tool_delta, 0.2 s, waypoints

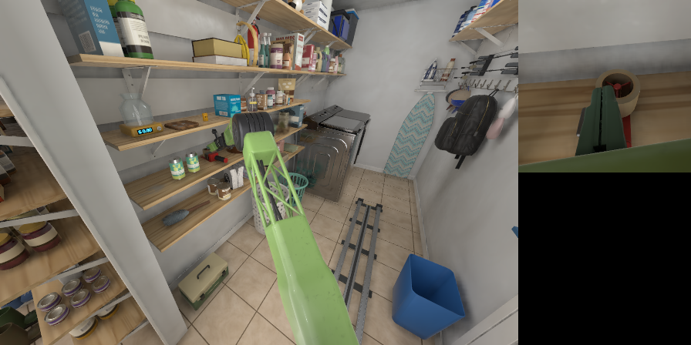R -354 417 1121, -74 41 53, 51 -15 84, 0. Base. Camera 782, 0 48 88, 100 0 0

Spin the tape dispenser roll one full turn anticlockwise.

R504496525500500500501 B500500500
